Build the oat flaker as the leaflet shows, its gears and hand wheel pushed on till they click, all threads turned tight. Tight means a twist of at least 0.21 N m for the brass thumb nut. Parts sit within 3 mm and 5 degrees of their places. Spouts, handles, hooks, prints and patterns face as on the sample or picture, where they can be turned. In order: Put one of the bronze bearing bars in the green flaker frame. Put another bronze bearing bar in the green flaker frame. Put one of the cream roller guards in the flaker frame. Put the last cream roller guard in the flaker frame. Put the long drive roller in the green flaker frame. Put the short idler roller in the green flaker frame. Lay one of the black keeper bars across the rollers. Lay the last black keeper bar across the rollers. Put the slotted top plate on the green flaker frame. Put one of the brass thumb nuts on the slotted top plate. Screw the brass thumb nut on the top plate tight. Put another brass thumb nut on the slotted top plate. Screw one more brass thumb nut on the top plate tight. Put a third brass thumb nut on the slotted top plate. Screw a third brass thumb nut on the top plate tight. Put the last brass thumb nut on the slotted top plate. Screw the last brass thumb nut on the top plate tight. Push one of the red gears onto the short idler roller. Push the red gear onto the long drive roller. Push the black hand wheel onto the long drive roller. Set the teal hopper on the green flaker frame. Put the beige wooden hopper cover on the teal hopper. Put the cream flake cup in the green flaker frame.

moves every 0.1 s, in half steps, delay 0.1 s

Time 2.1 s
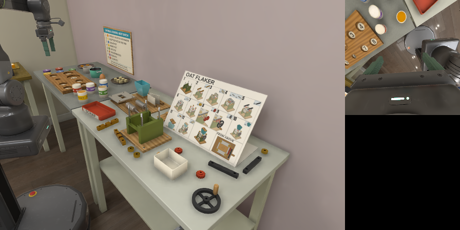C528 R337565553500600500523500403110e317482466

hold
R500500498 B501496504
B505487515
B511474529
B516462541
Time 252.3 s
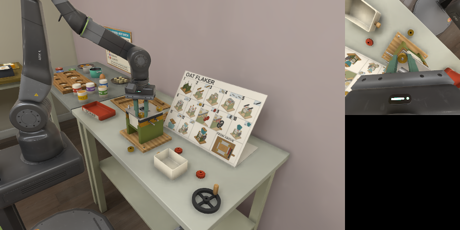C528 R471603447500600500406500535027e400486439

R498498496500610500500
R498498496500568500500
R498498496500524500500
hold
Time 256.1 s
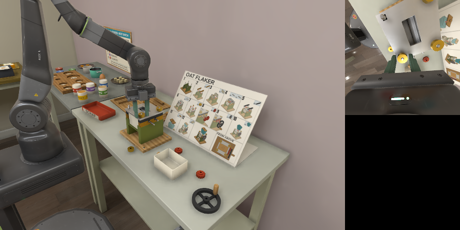C528 R471603447500600500582500558034e400486439

R498500500500484500500
R500500500500570500500
R500500500500608500500
R498498500500604500500
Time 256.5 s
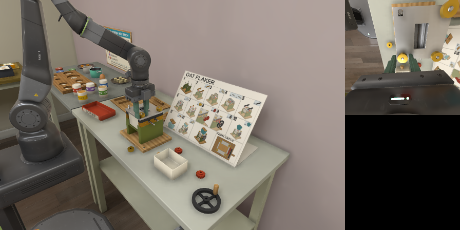C528 R471603447500600500586500551027e400486439

R498498500500564500500
R500498500500524500500
R500498500500504500490
hold
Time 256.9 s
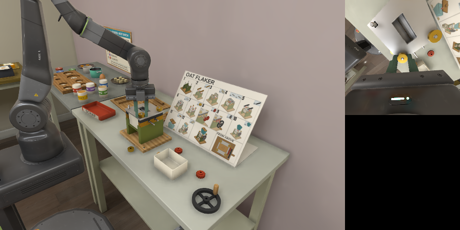C528 R471603447500600500599500513027e400486439

hold
hold
R500498500500526500500
R500498500500554500500
R500498500500564498500
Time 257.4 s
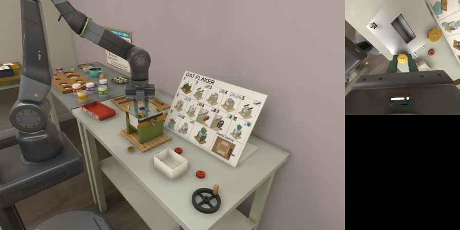C528 R471603447500600500600500500027e400486439

R500498500500566498500
R500498502500566500500
R502498502500566500500
R502498500500568500504
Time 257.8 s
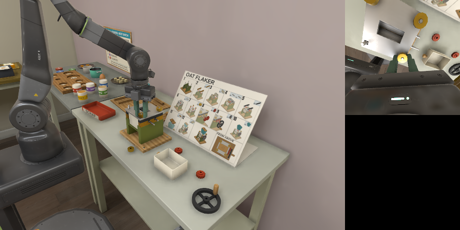C528 R471603447500600500588500453025e400486439

R502498500502566498500
R500500500500480500500
R498500500498454500490
hold
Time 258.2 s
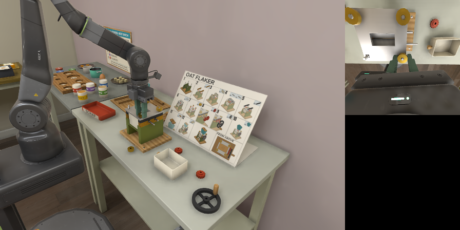C528 R471603447500600500583500444026e400486439

hold
hold
R498500498500522500504
R498500498500544500500
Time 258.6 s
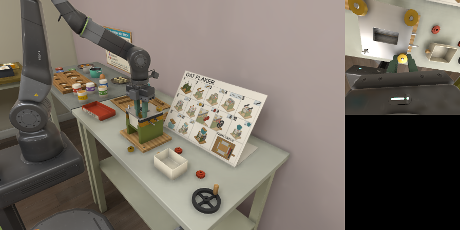C528 R471603447500600500580500440026e400486439

R500500500500552500500
R500500500500550500490
R500500500500534500500
hold
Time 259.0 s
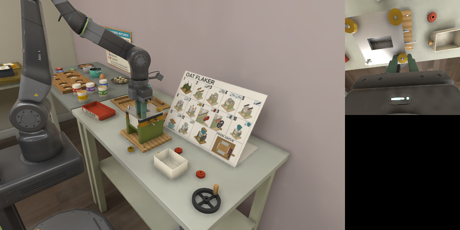C528 R471603447500600500557500418027e400486439

hold
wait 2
R500500500500502498510
R500500500500502498509
hold
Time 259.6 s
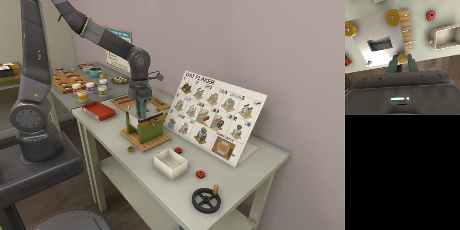C528 R471603447500600500556500417027e400486439

hold
hold
R498498500
hold
hold
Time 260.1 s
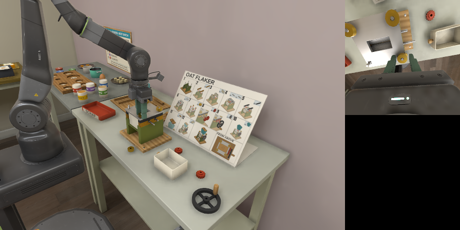C528 R471603447500600500556500417036e400486439

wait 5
R496500500
hold
hold
hold
R498488500
R498476500
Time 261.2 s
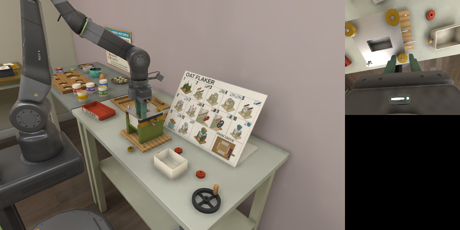C528 R471603447500600500556500417036e399486439

R494472496500498500500
R487480487502494500510
R478500475504486498500
R468524462506476498500
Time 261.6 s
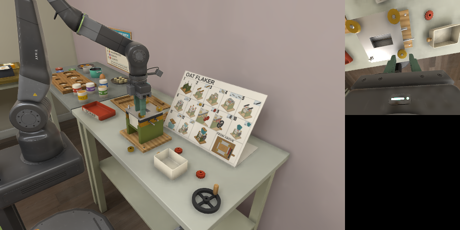C528 R469598445501600501559500419036e394484436

R465550458508464495500
R466570460510454493500
R470584470511450491500
R475590482511450491500
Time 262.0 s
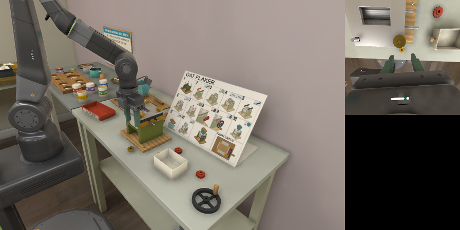C528 R462611436503600509580503440046e398485434

R482584493508458493500
R490572499506470492500
R496552504502484494500
R498532504500494498500
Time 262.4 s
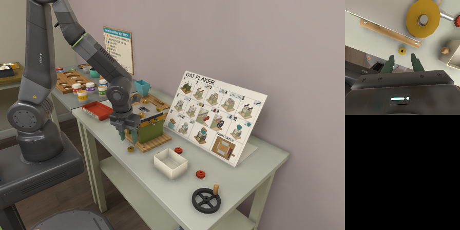C528 R459629435506599516593500464046e412490435

R500514504
hold
hold
hold
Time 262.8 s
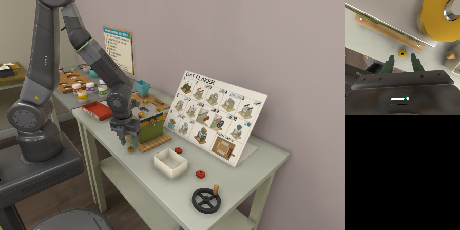C528 R459632436506599516594500465046e414491436

R498506502
R500516504
R502522506
R502524506
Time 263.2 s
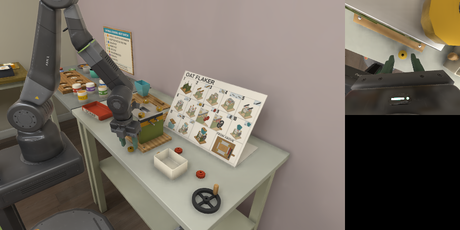C528 R459635436506599516594500465046e418492437

R500522504
R500516504
hold
hold
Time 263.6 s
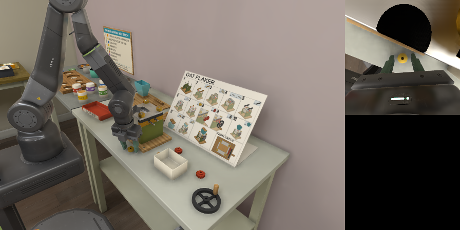C528 R459638437506599516594500465046e422494438

R498498500502500500460
R498500500502500500460
R498500500500500500460
hold
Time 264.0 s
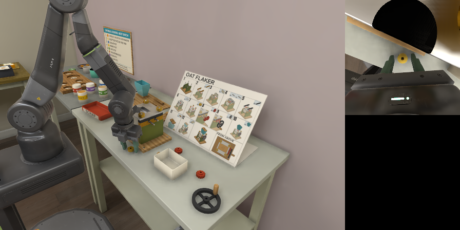C528 R459638437506598517594501465046e422494437

hold
R500498500500500500473
hold
hold
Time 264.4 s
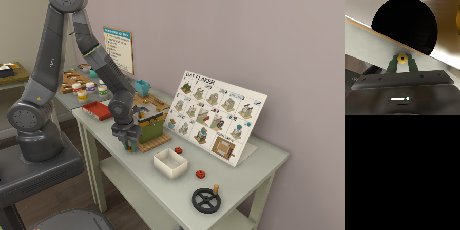C528 R460638437506598517594501465027e422494437

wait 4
R498486500
R496470502500498498500
R488448505498490500500
R481428509498480500500
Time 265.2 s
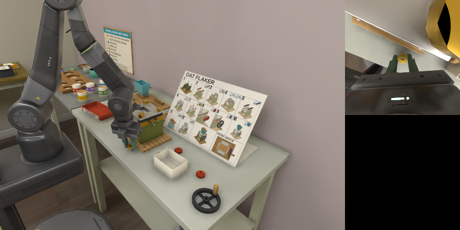C528 R459632437505599516595500468027e415491437

R473416518498462500500
R466412526498444500500
R470414534498436502500
R477420541498434502500
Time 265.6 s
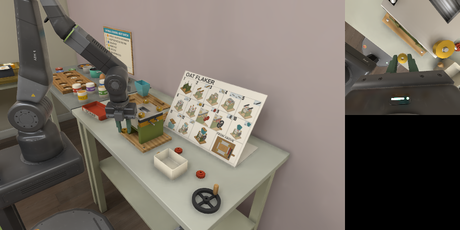C528 R452613443499599515600500506027e393484435

R489424549500432502500
R496428558502434502500
R506434568504440502500
R514444573504448502500
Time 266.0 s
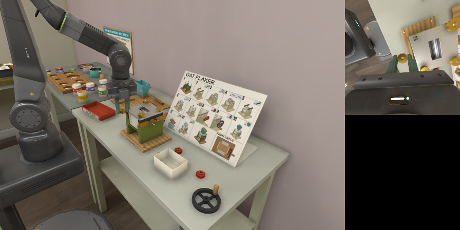C528 R452597455491599513585501553027e384483434

R516470565502468502500
R513496549502488502500
R508514527
R501520510
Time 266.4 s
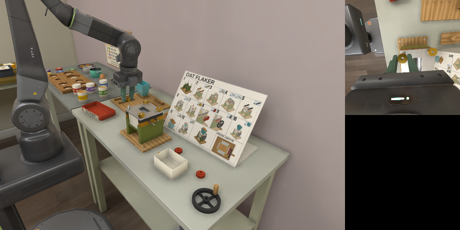C528 R455594466488598512576501565027e389484438

R498514502
hold
R500500498
hold
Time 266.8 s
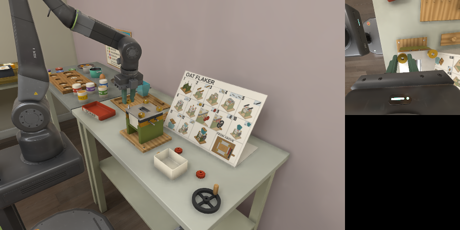C528 R455596466488598513576501565027e390484438

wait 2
R498500500
R498502500
R500504500
R500506500
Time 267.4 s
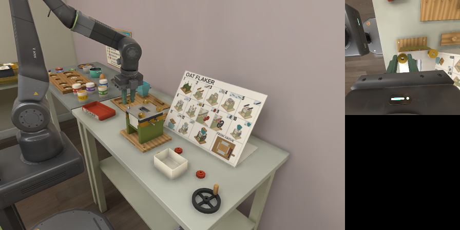C528 R455597466488598513576501565027e390484439

R498508500
R498508500
R498508500
R498508500
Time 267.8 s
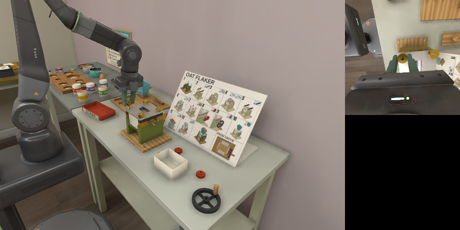C528 R455599466488598513576501565027e391484439

R498508500
R500508500
R500508500
R498508498
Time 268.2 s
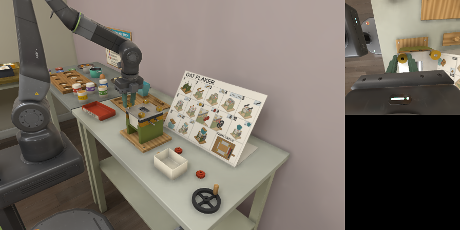C528 R455601467488598513576501565027e392484440

R498506498
R498498500
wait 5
R498500500500500500510
R498500500500500500507
hold
hold
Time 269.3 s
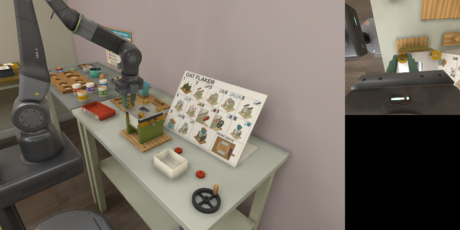C528 R455601466488598513576501565027e393484440

hold
hold
hold
R500498500498500498500
R500498500494500494500
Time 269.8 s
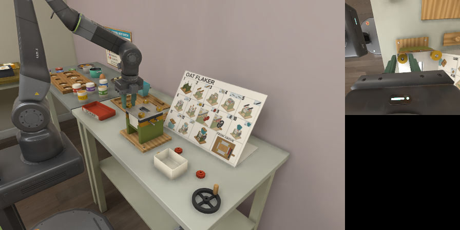C528 R455602466488598513576501565034e392484440

R498500498489500489500
R500500498485500485500
R500500500487500485500
R500500500491500489500
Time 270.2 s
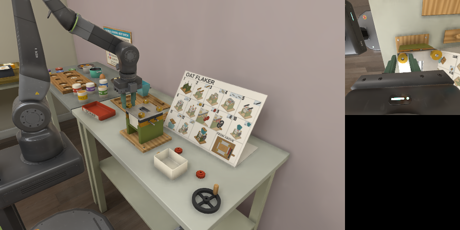C528 R455602466497600504576500565034e389484440

R498500498494500496500
hold
hold
R500500500500546500487
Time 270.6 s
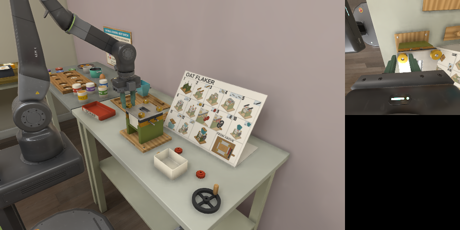C528 R455602466500600500576500565034e389484440

R498502500500592500500
R498500500500606500500
R498500500500608500500
R500500500500610500500
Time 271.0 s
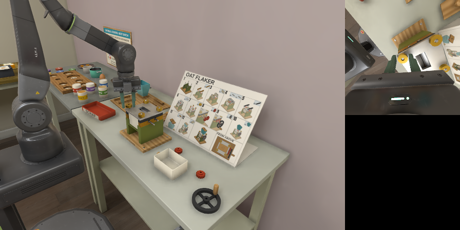C528 R455602466500600500600500505027e389484440

R498500500500610500500
R498500500500608500500
R498500500500608500500
R498500500500610500490
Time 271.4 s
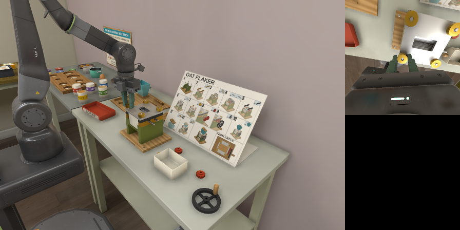C528 R455602466501600500571500430027e389484440

R498500500500610500500
R498500500500608500500
R498500500500608500500
R498500500502610500500
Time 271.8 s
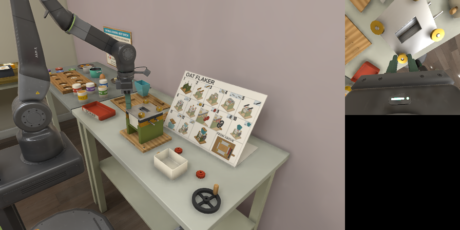C528 R455602466500600500496500400027e389484440

R498500500502610500500
R498500498500610500500
R498500498500608500500
R498500498500608500500
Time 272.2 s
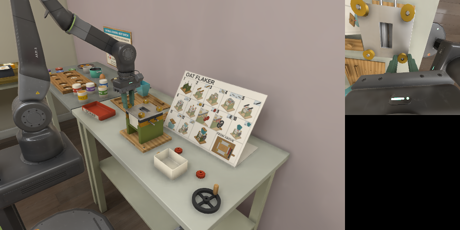C528 R455602466500600500423500437027e389484440

R498500498500610500500
R498500498500610500500
R498500498500610500500
R498500498500608500500
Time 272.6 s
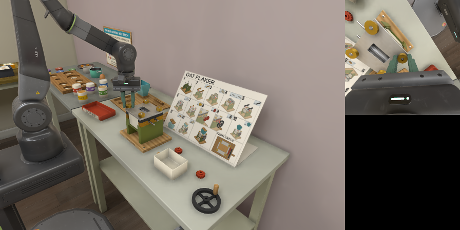C528 R455602466500600500401500515027e389484441

R498500498500592500510
R498500498500514500507
R498500498500428500500
R498500498500390500500
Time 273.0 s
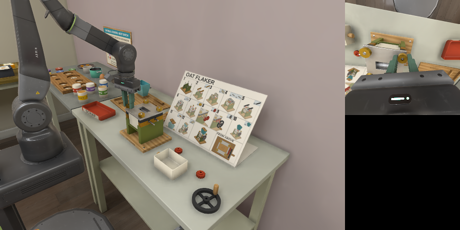C528 R455602466500600500411500546027e389484441

R498500498500382500500
R498498500500380500500
R500498500500382500500
R500500500500382500500
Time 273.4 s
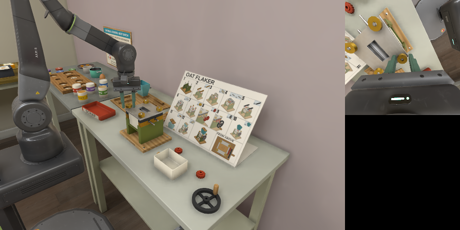C528 R455602466500600500409500460034e389484440

R500500500500382500500
R498500500500384500500
R498498500500384500500
R498498500500382500500
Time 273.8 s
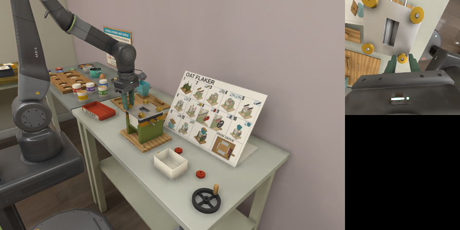C528 R455602466500600500474500403034e389484440

R500500500500382500500
R500500500500384500500
R500500500500384500500
R498500500500382500500
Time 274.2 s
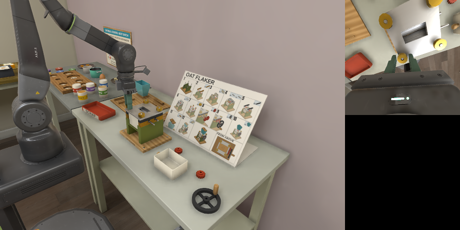C528 R455602466500600500559500420034e389484440

R498500500500382500500
R498498500500384500500
R500498500500384500500
R500500498500382500500
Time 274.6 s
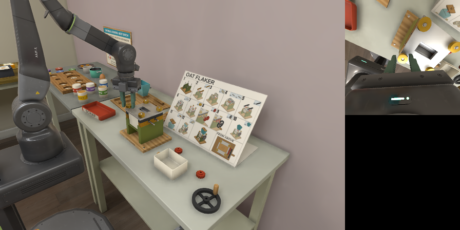C528 R455602466500600500600500496034e389484440

R500500498500382500500
R498500500500382500500
R498500500500384498500
R498498500500384498500
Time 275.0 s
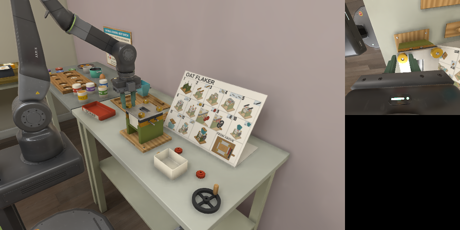C528 R455602466500600500565500576034e389484440

R500498500500382500500
R500500500500382500500
R500500500500400500487
R498498500500482500500
